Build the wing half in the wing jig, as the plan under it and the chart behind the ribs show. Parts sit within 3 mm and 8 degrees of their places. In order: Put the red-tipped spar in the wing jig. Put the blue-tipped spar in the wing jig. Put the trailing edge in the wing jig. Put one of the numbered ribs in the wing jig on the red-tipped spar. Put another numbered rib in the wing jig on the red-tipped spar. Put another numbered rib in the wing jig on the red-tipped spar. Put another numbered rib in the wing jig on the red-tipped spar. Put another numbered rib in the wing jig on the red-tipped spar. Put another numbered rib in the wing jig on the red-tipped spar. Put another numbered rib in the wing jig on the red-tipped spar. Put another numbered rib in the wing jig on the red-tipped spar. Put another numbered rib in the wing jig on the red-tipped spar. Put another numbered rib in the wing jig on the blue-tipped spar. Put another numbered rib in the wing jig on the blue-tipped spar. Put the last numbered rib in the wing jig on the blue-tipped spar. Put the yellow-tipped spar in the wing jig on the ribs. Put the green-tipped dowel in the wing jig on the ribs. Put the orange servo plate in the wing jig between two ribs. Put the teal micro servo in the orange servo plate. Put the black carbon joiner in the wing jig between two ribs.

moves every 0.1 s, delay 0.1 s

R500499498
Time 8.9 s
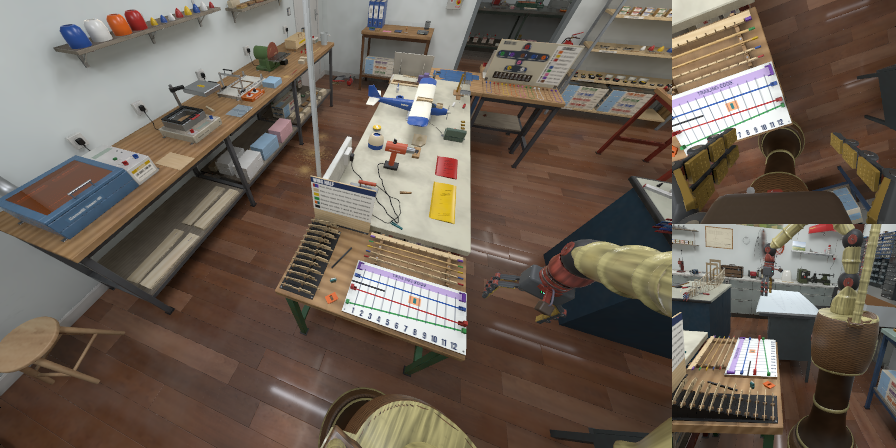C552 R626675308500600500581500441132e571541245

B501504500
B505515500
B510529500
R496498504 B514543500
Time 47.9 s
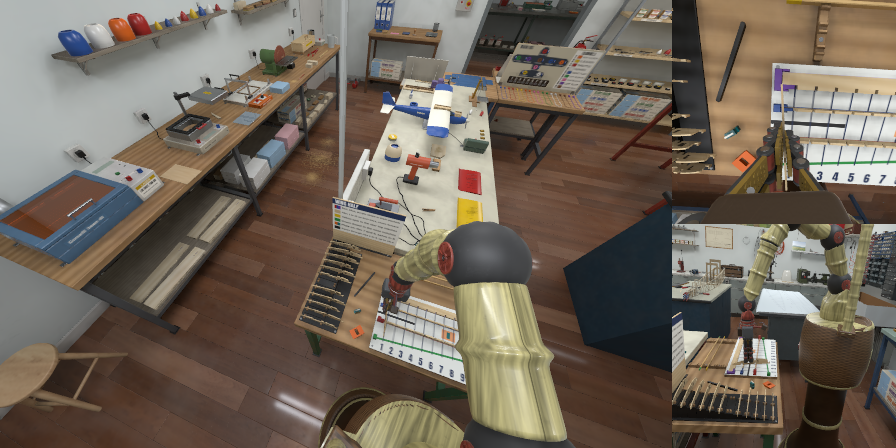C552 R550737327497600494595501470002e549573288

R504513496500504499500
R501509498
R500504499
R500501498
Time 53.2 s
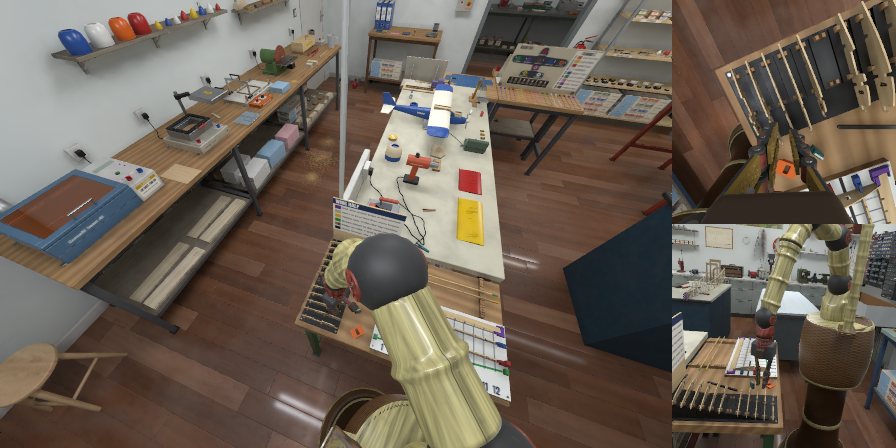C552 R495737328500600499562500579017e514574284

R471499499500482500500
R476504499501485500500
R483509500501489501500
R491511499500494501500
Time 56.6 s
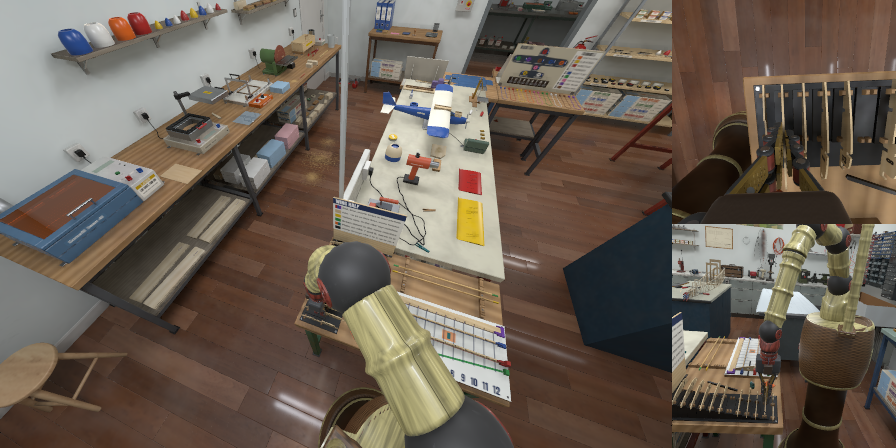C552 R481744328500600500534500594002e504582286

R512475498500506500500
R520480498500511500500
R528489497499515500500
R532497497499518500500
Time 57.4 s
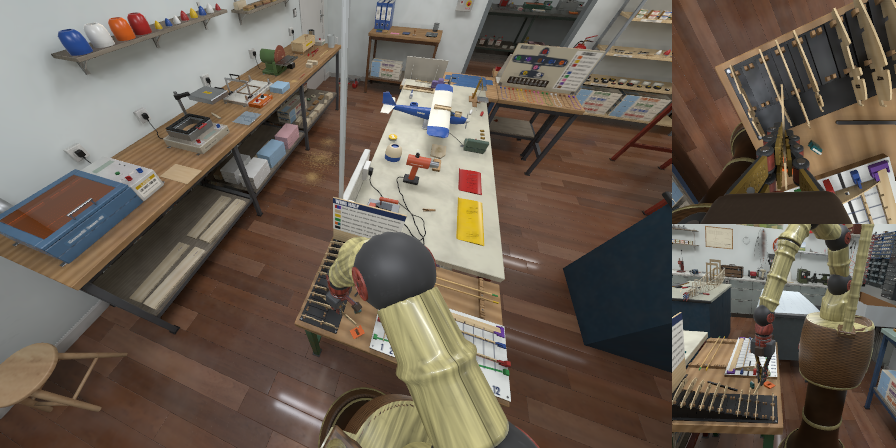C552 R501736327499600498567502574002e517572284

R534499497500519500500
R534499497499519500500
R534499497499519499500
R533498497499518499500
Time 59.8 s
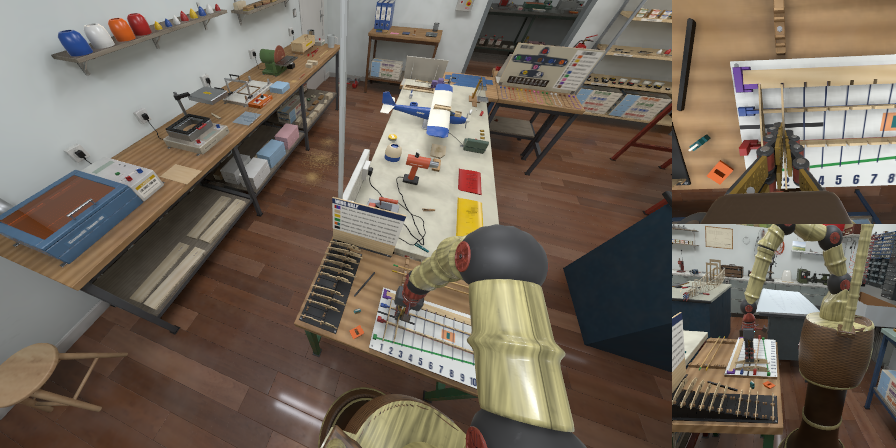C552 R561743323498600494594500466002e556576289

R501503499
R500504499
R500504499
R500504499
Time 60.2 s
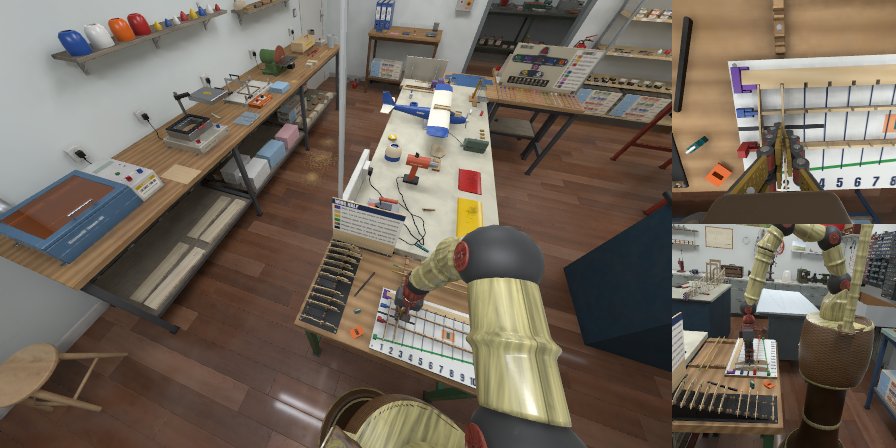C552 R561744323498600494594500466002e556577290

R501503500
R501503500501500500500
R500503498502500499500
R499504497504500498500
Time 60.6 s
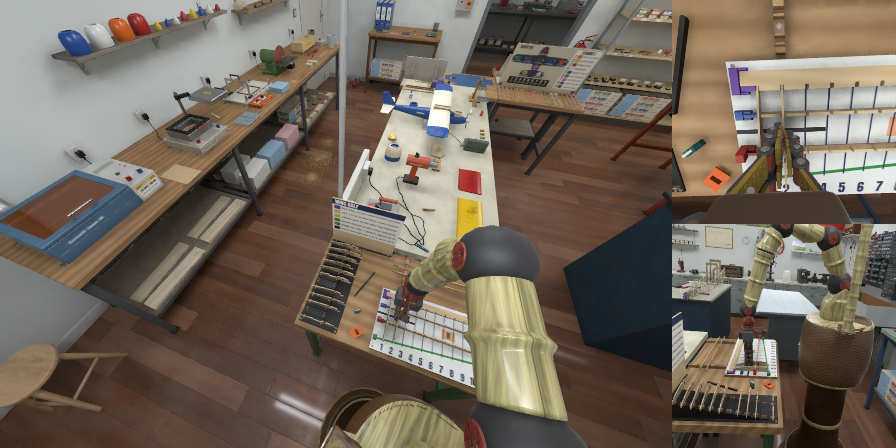C552 R561747323498600494594500466002e557579291

R499504497505500498500
R500502498504500499500
R500500498
hold
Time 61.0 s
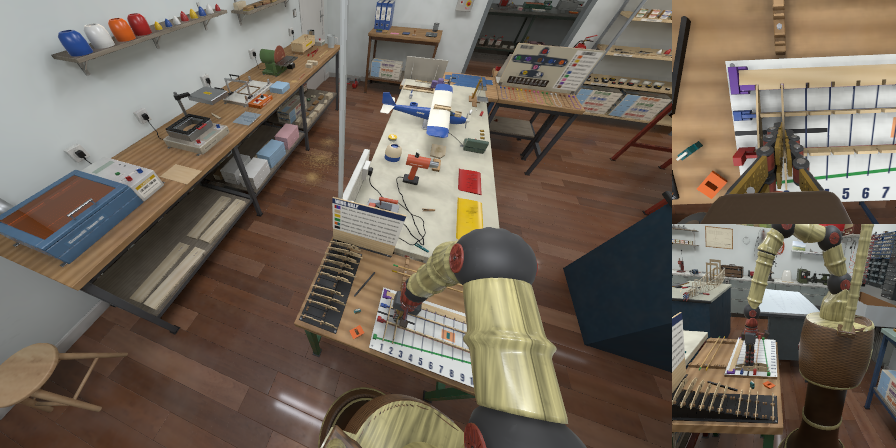C552 R561748323500600500594500466002e556579291

hold
R500499499500500500511
hold
hold
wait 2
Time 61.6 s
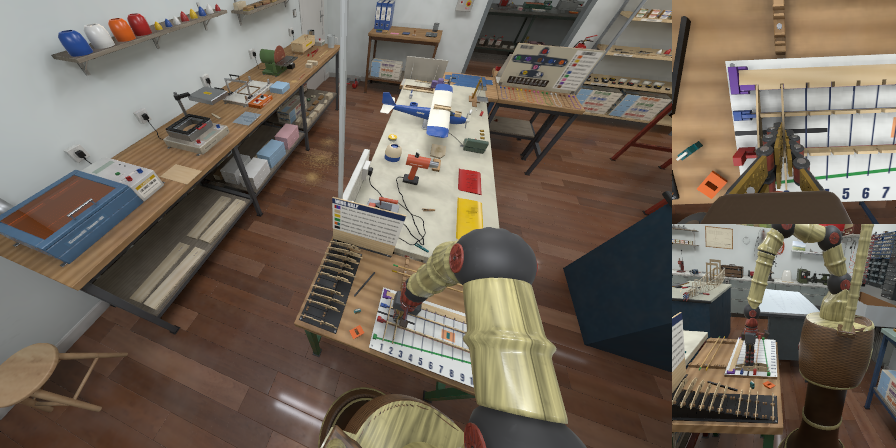C552 R561748323500600500594500466006e556579291

hold
hold
hold
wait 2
R501494499
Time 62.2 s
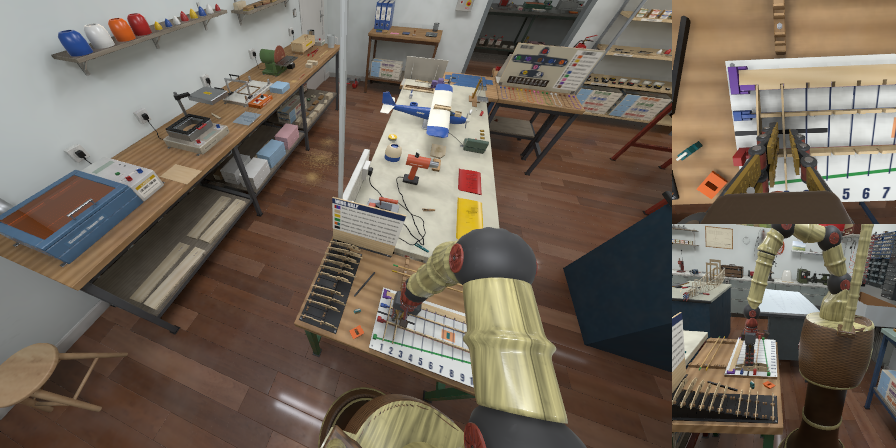C552 R561748323500600500594500466017e556579291

R500488499
R499478500500499500500
R497472502500497500500
R491472511500493500500
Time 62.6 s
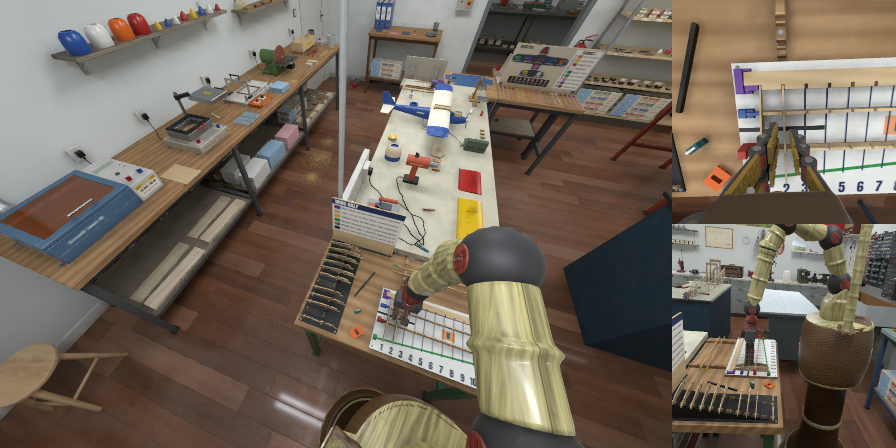C552 R560742323500600500594500467017e555576288

R485479518500489500500
R480487525500485500500
R478493528500482500500
R477494530500481500500
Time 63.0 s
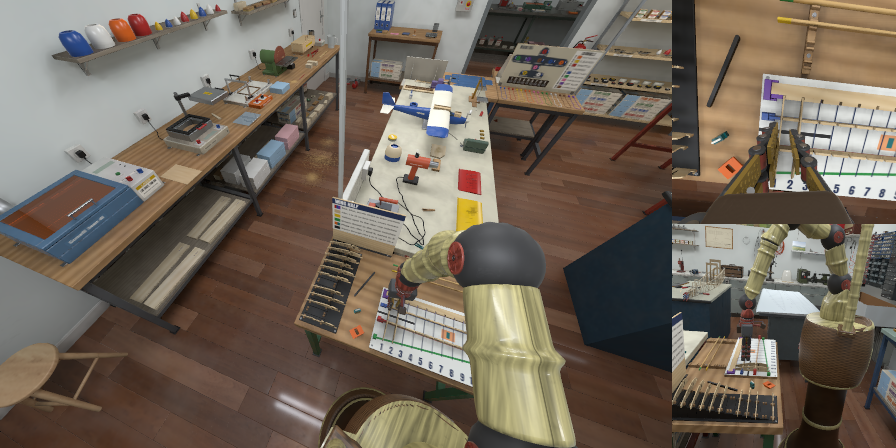C552 R554735332500600500599500484017e551571287

R477494530500481501500
R477494529500481501500
R477494529501482501500
R477494529501482500500
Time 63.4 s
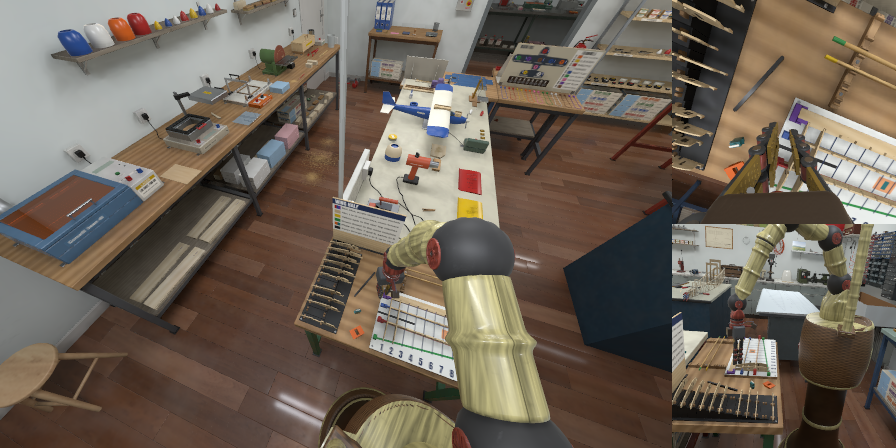C552 R543733347500600499599500515017e543574292

R477494529501481500500
R477494530500481500500
R477493530500482501500
R477494529501482501500
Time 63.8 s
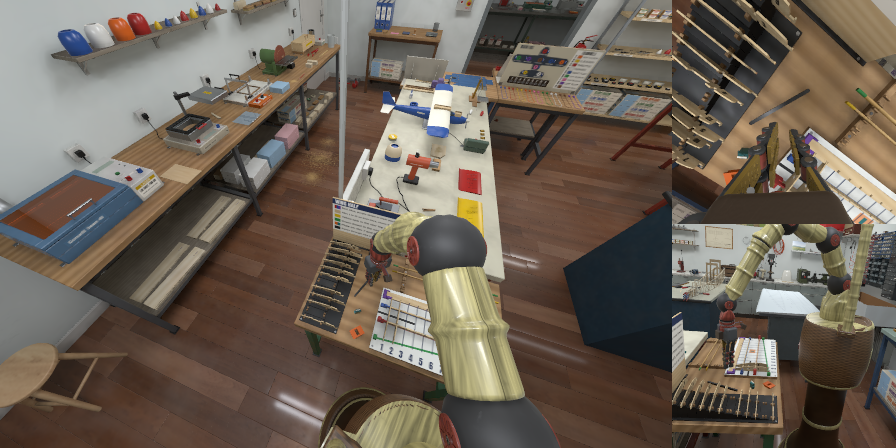C552 R534731360500600499591500541017e538578297

R477494529501481500500
R477494529501481500500
R476493530501481500500
R477494529501482501500
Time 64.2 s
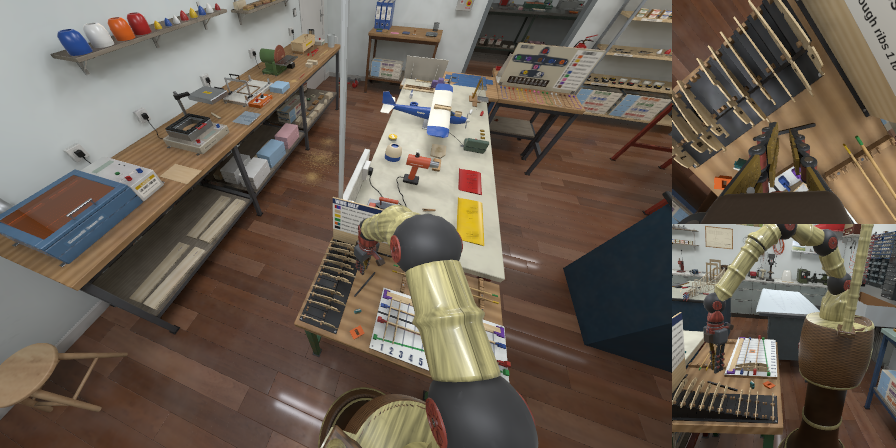C552 R525730371500600499579500561017e534582300

R477494529501482501500
R477494529500481500500
R477494529500481500500
R477494529501482500500
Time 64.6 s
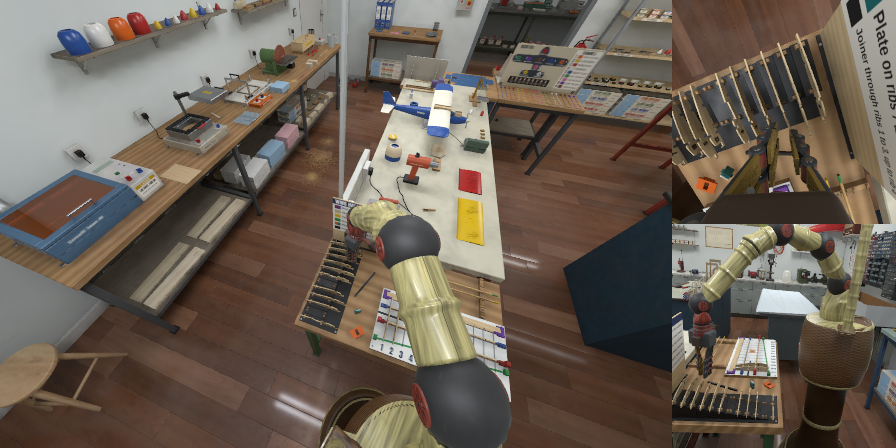C552 R514728385500600499556501583017e528590306

R477495528501482501500
R481499524501485501500
R486504518501488500500
R492507509501493500500
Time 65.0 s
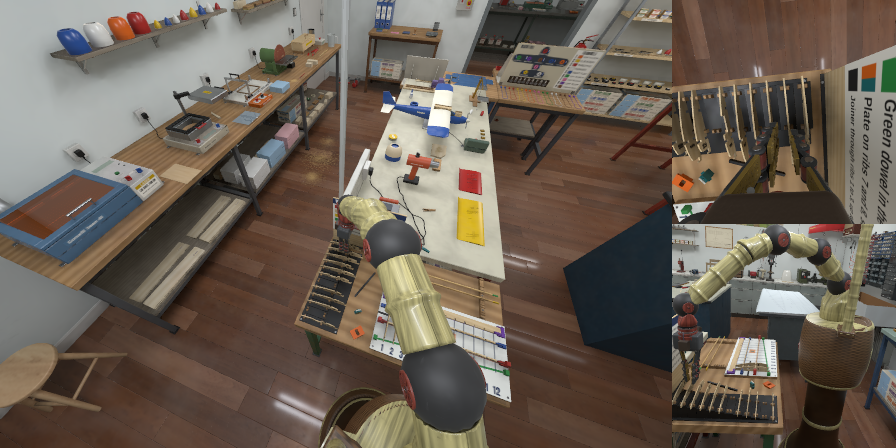C552 R507728395500600499539501592017e525597309

R497506503
R500503499
hold
hold
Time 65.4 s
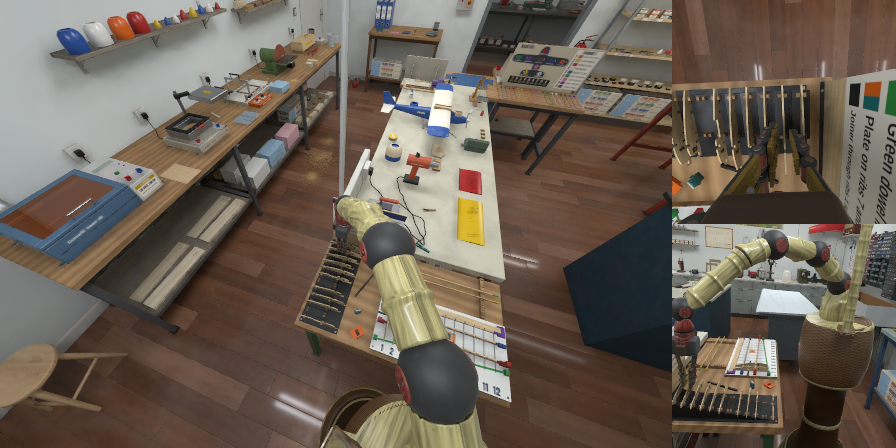C552 R505731397500600499535501594017e524602311

hold
R500502499
R500506499
R501511498
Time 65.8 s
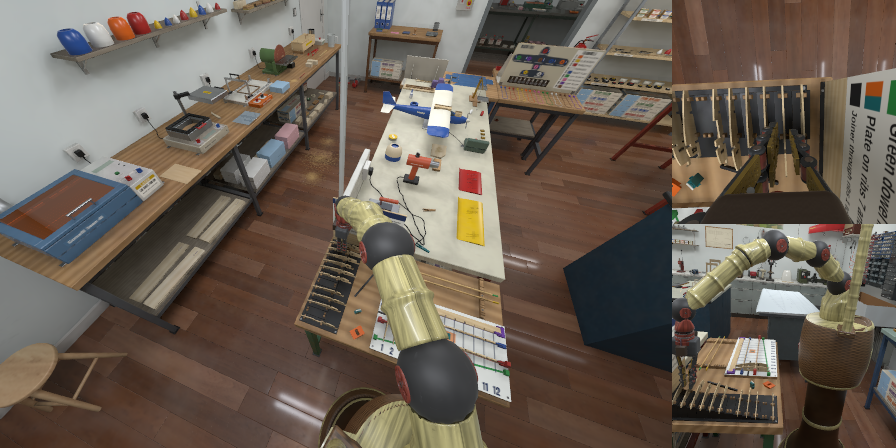C552 R505732397500600499535501594017e523602312

R501513498
R501511498
R500505499
R500501499
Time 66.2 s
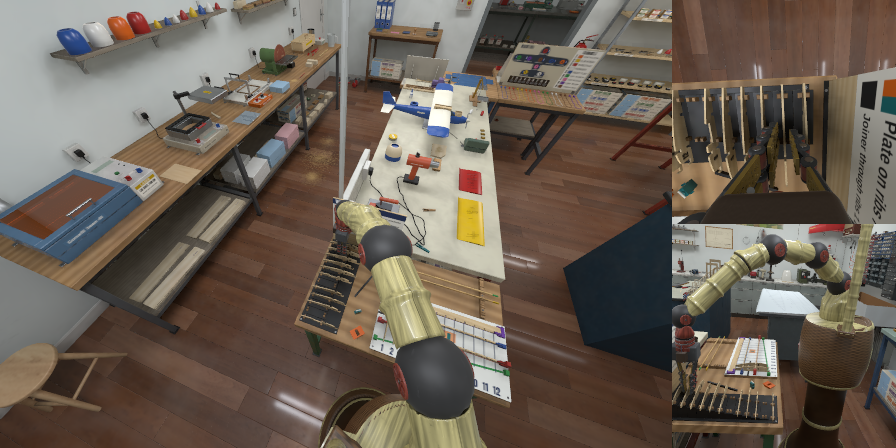C552 R506737397500600499535501594017e523606313

hold
hold
R501497498500500500483
hold
hold
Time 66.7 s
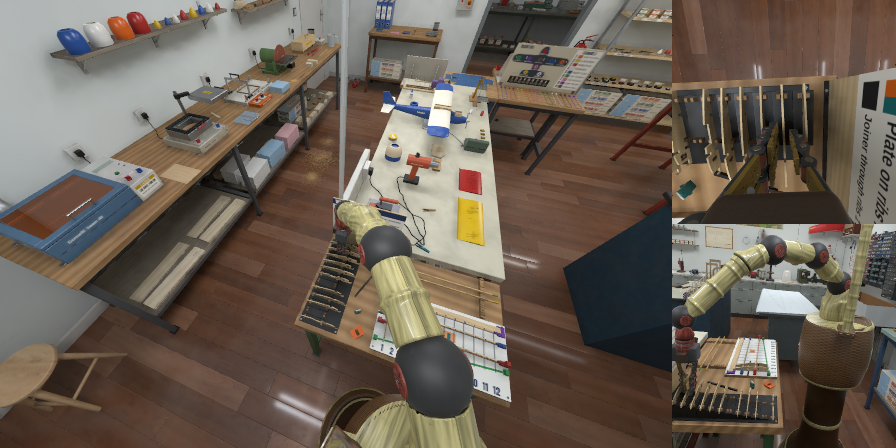C552 R506738397500600499535501594017e523606313

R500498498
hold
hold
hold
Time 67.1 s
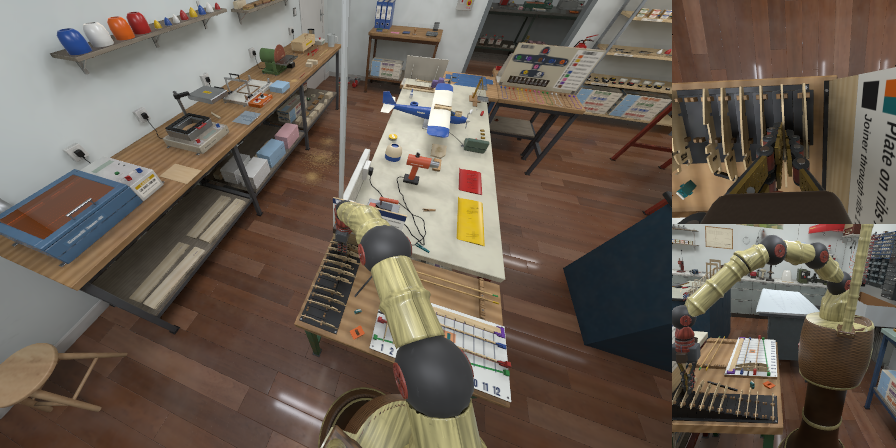C552 R506738397500600499535501594003e523606313

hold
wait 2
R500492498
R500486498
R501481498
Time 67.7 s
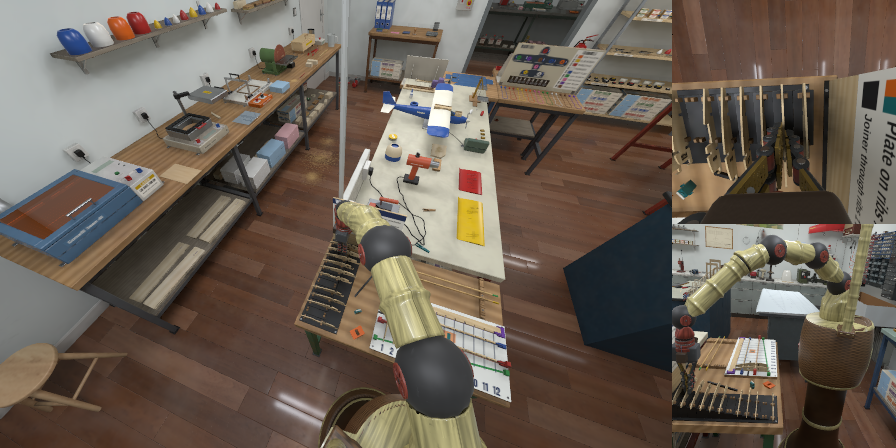C552 R506736397500600499535501594002e523604312

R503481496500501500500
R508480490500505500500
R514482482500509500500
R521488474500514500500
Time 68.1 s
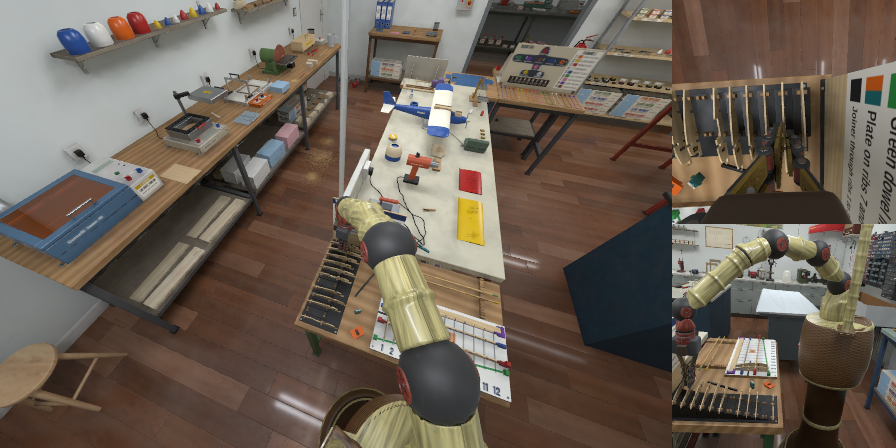C552 R507730396500600499538501593002e524599310

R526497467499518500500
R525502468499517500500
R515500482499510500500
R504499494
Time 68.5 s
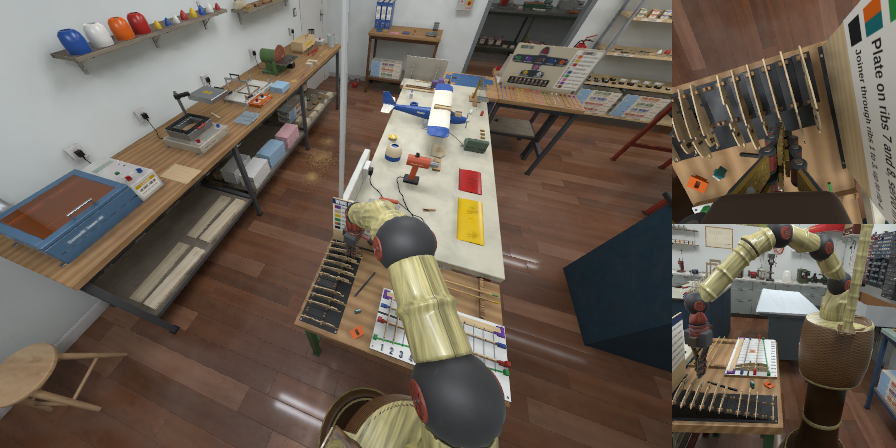C552 R516728385499600500557501582000e529589306

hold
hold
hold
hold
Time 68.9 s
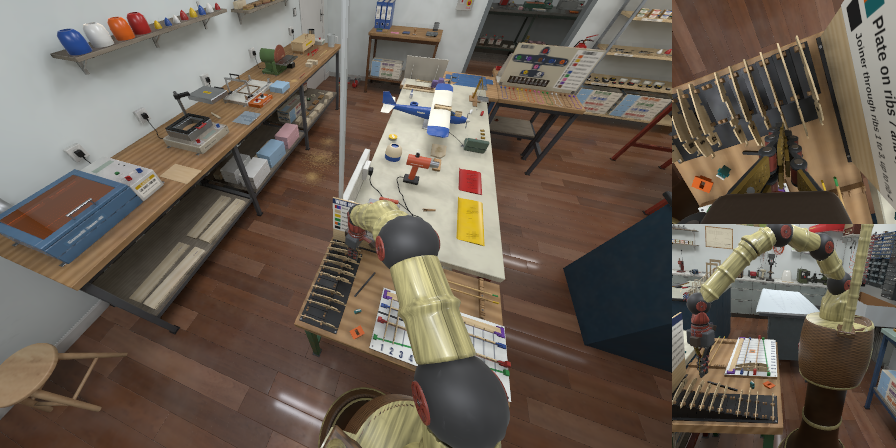C552 R517729383500600499560501580000e530589305

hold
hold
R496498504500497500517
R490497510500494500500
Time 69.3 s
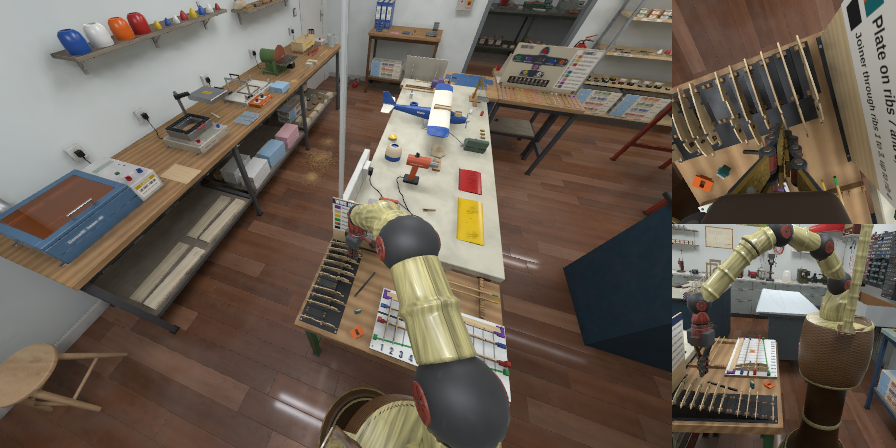C552 R517728384500600499559501580000e529590306

R482495519501488500500
R477495525501484500500
R478499524501484500500
R482503520501487500500
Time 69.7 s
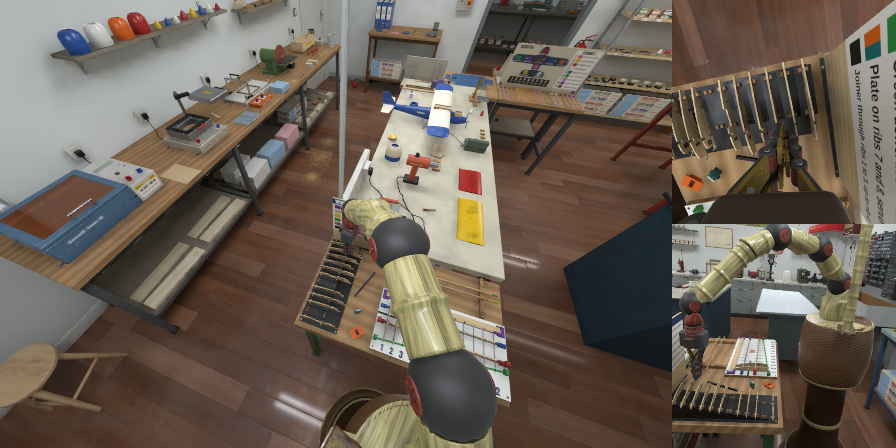C552 R510727391500600499546501589001e526594308

R489506511501492500500
R496506504
R500503499
hold
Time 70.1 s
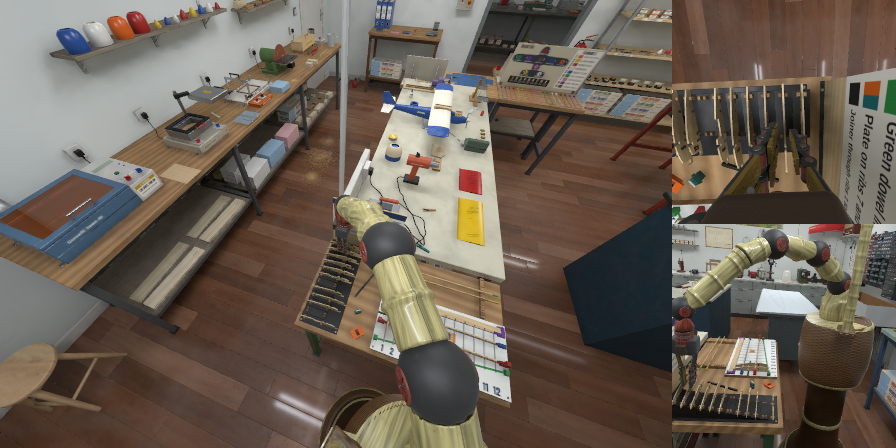C552 R506731397500600499535501594017e524601311

R500498498
hold
R500499499
R500502499
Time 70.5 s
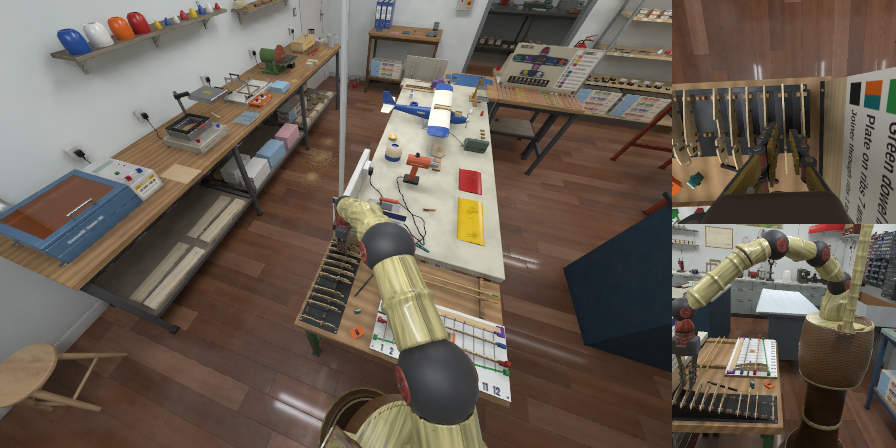C552 R505731397500600500535500594017e523602311

R500506499
R500511498
R499513499500499500500
R499511499
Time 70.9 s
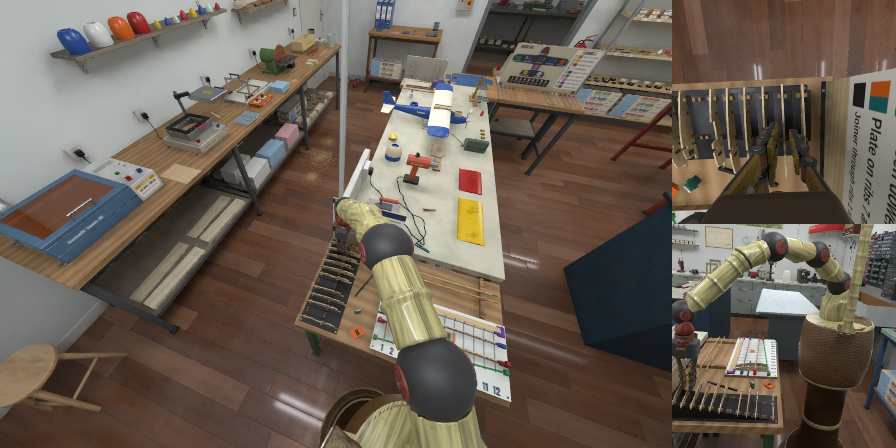C552 R505734397500600499535500594017e523604312

R500505499
R501501498
hold
R500498498
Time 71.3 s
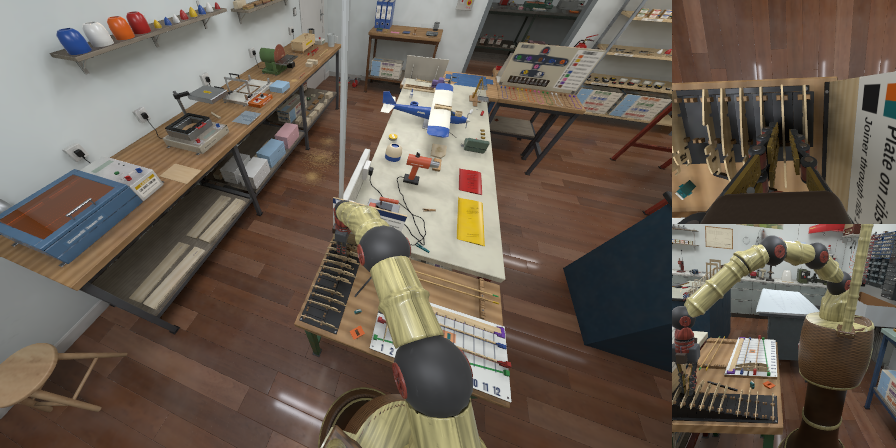C552 R505738397500600499534501594017e523607313

R500498498500500500483
hold
hold
hold
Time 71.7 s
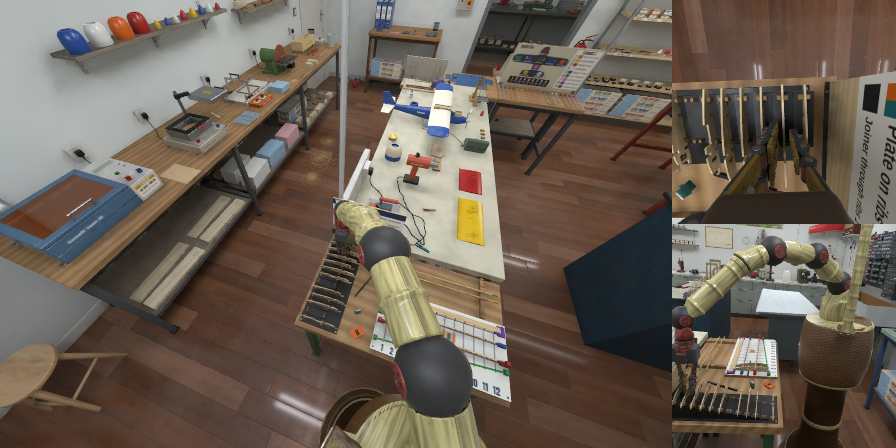C552 R505738398500600499534501594017e523607313

hold
hold
hold
hold
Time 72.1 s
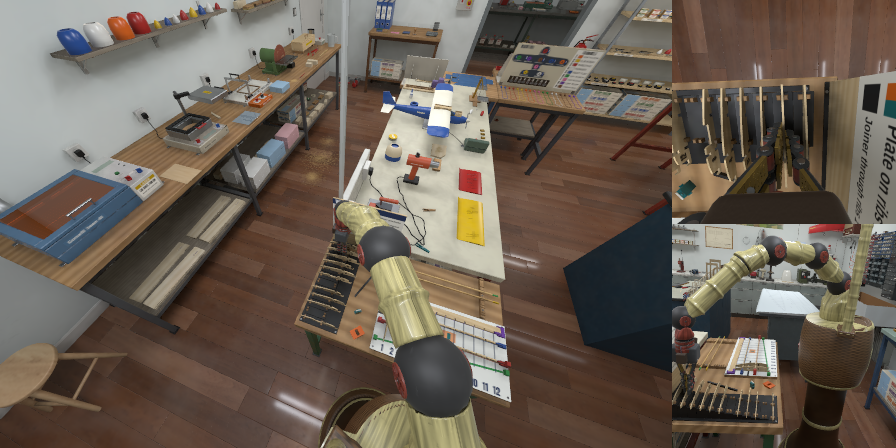C552 R505738398500600499534501594003e523607313

hold
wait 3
R500492498
R500486498
R501481498
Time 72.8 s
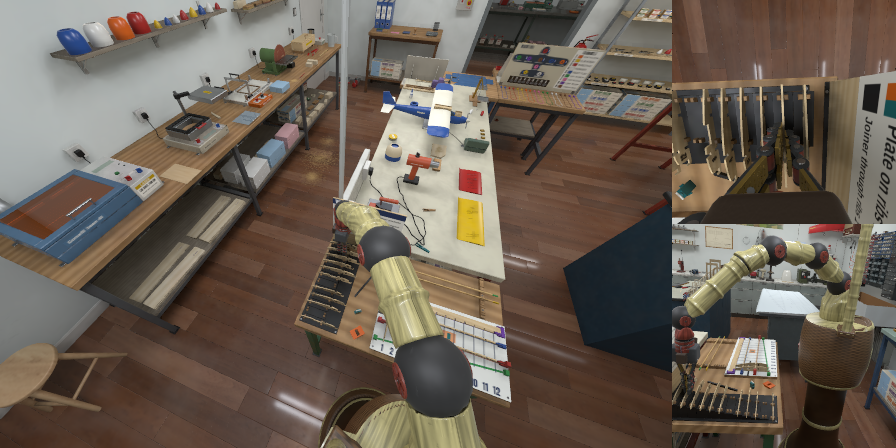C552 R505737397500600499534501594002e523606313

R503481496500502500500
R508480490500505500500
R514482482500509500500
R521489473499514501500
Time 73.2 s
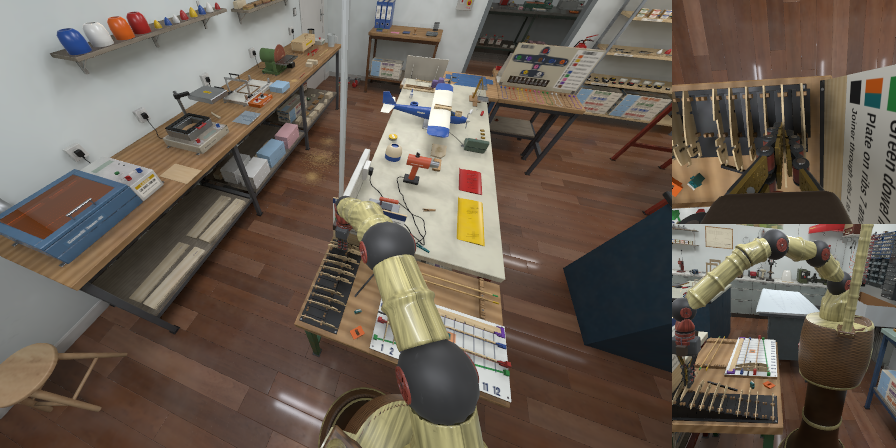C552 R507730396500600499537500593002e524600310

R526497467499518501500
R529502464499520500500
R530502465498520499500
R529502465498520500500
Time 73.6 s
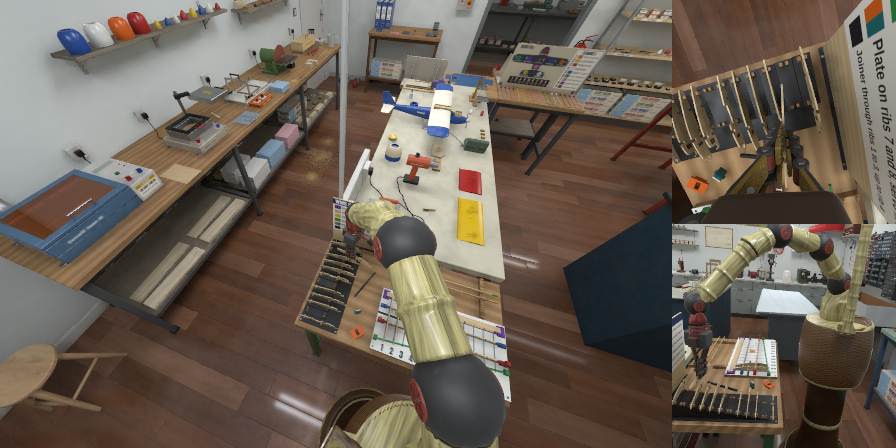C552 R516729384499600499558501581002e529589305

R529503465499519500500
R529502464499519500500
R529502464498520499500
R529502464498520499500
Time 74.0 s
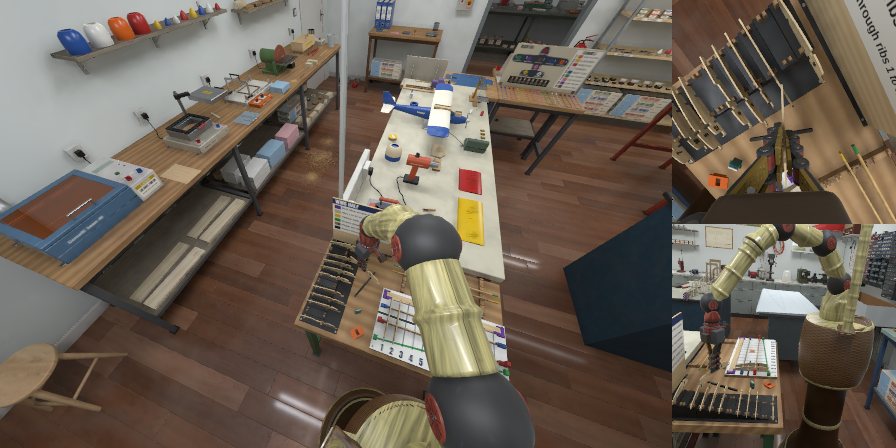C552 R528730370498600498579502562002e536582300

R529503465499520499500
R529502465499519500500
R529502464498519500500
R529502465498520499500
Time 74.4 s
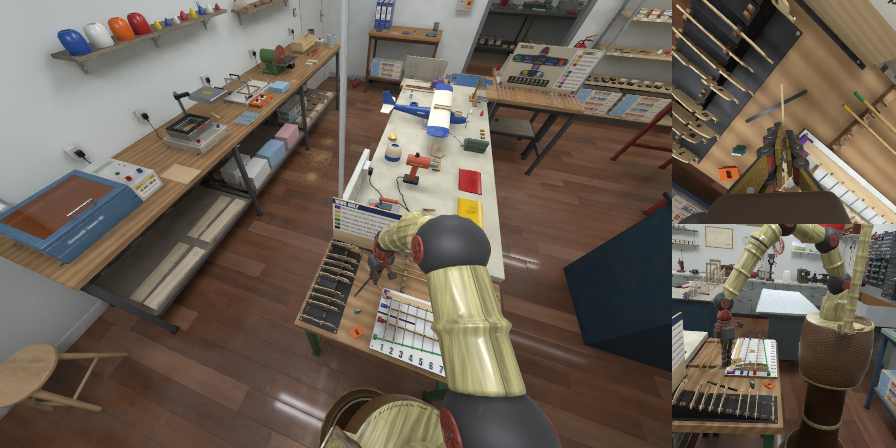C552 R540732356498600497593503536002e542577296

R529503464498520499500
R529502465499520499500
R529503464499520499500
R529502465499519499500
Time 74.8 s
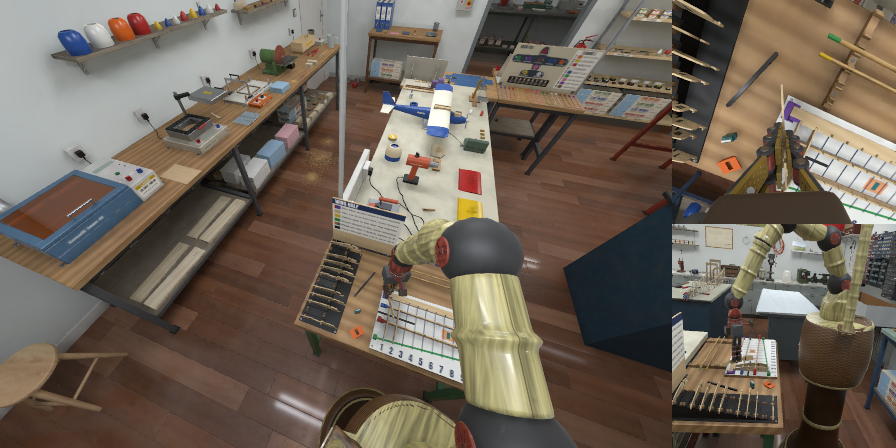C552 R552734341497600496600503508002e550574291

R529503465498519499500
R528503466498519499500
R526505468498518499500
R520510474499513499500
